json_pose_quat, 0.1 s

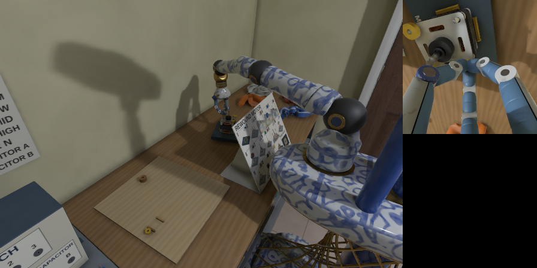R 622 -263 117, -14 0 -99, 90 -42 -12, 0, tips 0 -10 147, 6 -1 145, -5 2 145. Base. Camera 65 734 681, 49 -69 -53, -82 -58 0
{"arm": {"position": [0.622, -0.263, 0.117], "rotation": [0.035, -0.840, -0.538, 0.058], "gripper": 0.000, "thumb": [0.000, -0.010, 0.147], "index": [0.006, -0.001, 0.145], "middle": [-0.005, 0.002, 0.145]}, "base": [0.000, 0.000, 0.000]}

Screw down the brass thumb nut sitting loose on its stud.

{"arm": {"position": [0.620, -0.264, 0.107], "rotation": [0.022, -0.944, -0.321, 0.067], "thumb": [0.000, -0.005, 0.144], "index": [0.001, 0.001, 0.144], "middle": [-0.003, 0.000, 0.144]}}
